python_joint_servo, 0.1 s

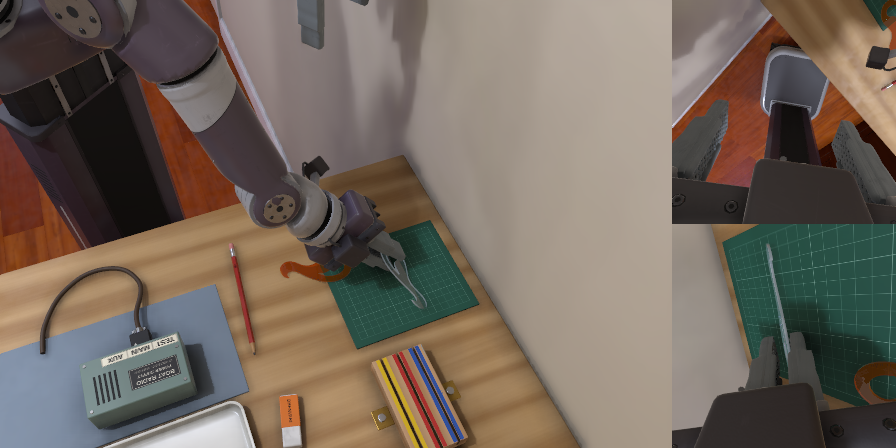R joints -13 45 90 23 132 25 -76, 504 -12 27, 52 45 -73, -42 -62 -67, 12. L joints -15 12 19 127 0 22 15, 330 120 265, 0 0 -100, 0 -100 0, 94. Torso joints 929. Camera 684 -431 740, -31 48 -82, 84 55 1
right.servo_j([-0.233, 0.785, 1.566, 0.396, 2.299, 0.435, -1.335])
right.gripper.move(0.012)
left.servo_j([-0.253, 0.201, 0.332, 2.220, 0.000, 0.389, 0.254])
left.gripper.move(0.094)
torso.move(0.929)

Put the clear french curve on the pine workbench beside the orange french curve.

right.servo_j([-0.226, 0.776, 1.577, 0.400, 2.296, 0.440, -1.339])
